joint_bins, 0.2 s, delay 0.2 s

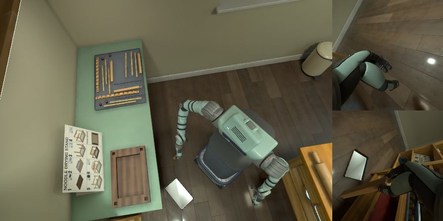R joints 12 50 -51 87 4 -12 13, 369 -274 472, 29 -18 -94, 55 84 1, 11, tips 15 29 105, 19 55 108, 3 48 104. L joints -21 14 2 67 3 -14 42, 118 398 366, -16 -12 -98, -80 -56 20, 32, tips 13 -17 104, 18 -60 105, 3 -63 105. Torso joints 154. Base. Camera 610 44 2300, -22 -35 -91, -76 65 -6

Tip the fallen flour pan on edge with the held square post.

128 128 128 128 128 128 128 0 128 128 128 128 128 128 128 128 128 128 128 128 128 128 128 128 100 128 128 128 128 128 128 128 128 128 128 129 131 132
